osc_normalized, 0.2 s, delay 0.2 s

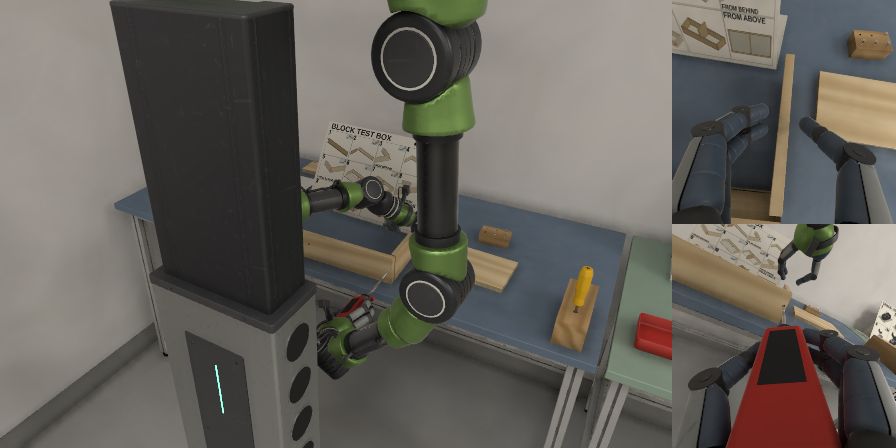R 309 -2 49, 100 -1 -5, 1 -87 50, 35, tips 0 -26 144, 12 26 146, -12 26 146. L 608 5 119, 67 6 -74, 6 -100 -2, 33, tips 0 26 146, 12 -25 147, -12 -25 147. Base. Camera -629 -500 905, 74 44 -50, 51 -86 -1

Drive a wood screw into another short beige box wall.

[0.017, 0.001, 0.006, 0.000, 0.000, 0.000, 0.68, 0.000, 0.000, 0.000, 0.000, 0.000, 0.000, 0.000, 0.000, 0.000, 0.064, 0.000, -0.157, 0.000, 0.000, 0.000, 0.47, 0.000, 0.000, 0.000, 0.000, 0.000, 0.000, 0.000, 0.000, 0.000, 0.000, 0.000, 0.000]
